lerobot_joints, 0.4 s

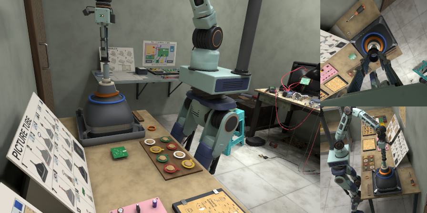R joints -17 29 -55 100 26 65 -24, 462 -199 380, 0 0 -100, -37 -93 0, 32. Torso joints 426. Base. Camera 674 794 480, -44 -83 -34, -89 45 6
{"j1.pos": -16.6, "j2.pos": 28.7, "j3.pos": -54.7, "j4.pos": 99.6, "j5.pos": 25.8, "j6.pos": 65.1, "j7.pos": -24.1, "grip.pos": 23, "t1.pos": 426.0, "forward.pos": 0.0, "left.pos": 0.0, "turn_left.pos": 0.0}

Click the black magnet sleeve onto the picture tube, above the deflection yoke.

{"j1.pos": -17.0, "j2.pos": 29.9, "j3.pos": -55.2, "j4.pos": 101.6, "j5.pos": 27.4, "j6.pos": 63.2, "j7.pos": -25.5, "grip.pos": 16, "t1.pos": 426.2, "forward.pos": 0.1, "left.pos": 0.0, "turn_left.pos": 0.0}
